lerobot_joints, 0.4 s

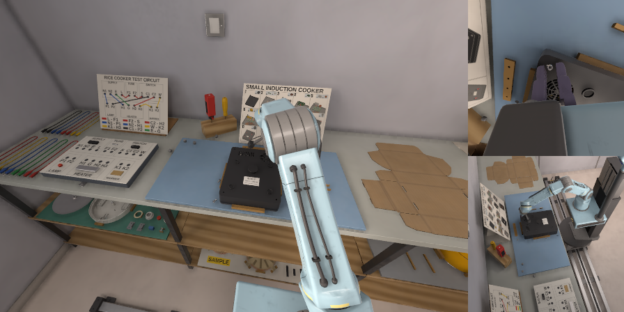R joints -30 43 -23 80 -20 64 58, 658 116 79, 15 -27 -95, -87 -50 1, 15. Torso joints 404. Base. Camera 23 198 599, 74 12 -67, 16 -99 0
{"j1.pos": -29.7, "j2.pos": 43.0, "j3.pos": -22.8, "j4.pos": 79.9, "j5.pos": -19.9, "j6.pos": 63.9, "j7.pos": 57.6, "grip.pos": 21, "t1.pos": 404.0, "forward.pos": 0.0, "left.pos": 0.0, "turn_left.pos": 0.0}

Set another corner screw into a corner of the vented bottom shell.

{"j1.pos": -29.8, "j2.pos": 42.6, "j3.pos": -22.9, "j4.pos": 78.5, "j5.pos": -20.6, "j6.pos": 66.0, "j7.pos": 56.7, "grip.pos": 21, "t1.pos": 404.0, "forward.pos": 0.0, "left.pos": 0.0, "turn_left.pos": 0.0}
